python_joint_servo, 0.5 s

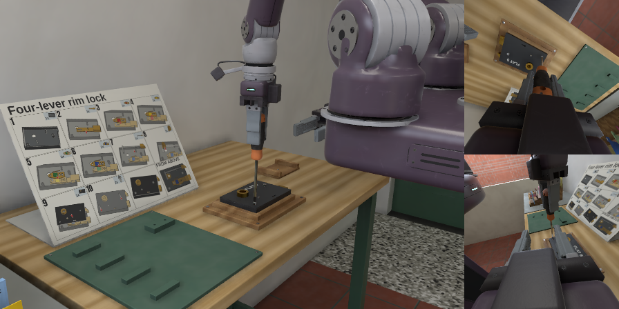R joints 35 66 12 120 -112 -76 -19, 309 -118 179, 17 98 -11, 99 -17 3, 50. L joints -30 25 20 110 -1 25 -133, 364 13 185, 0 1 -100, -28 96 1, 32. Torso joints 833. Base. Camera -158 789 424, 58 -76 -29, -79 -61 1
right.servo_j([0.609, 1.148, 0.213, 2.100, -1.954, -1.331, -0.329])
right.gripper.move(0.050)
left.servo_j([-0.528, 0.437, 0.356, 1.912, -0.012, 0.440, -2.314])
left.gripper.move(0.032)
torso.move(0.833)
base.move(0.000, 0.000, 0.000)

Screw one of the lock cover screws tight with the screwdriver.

left.servo_j([-0.525, 0.423, 0.353, 1.907, -0.003, 0.467, -1.747])
left.gripper.move(0.024)
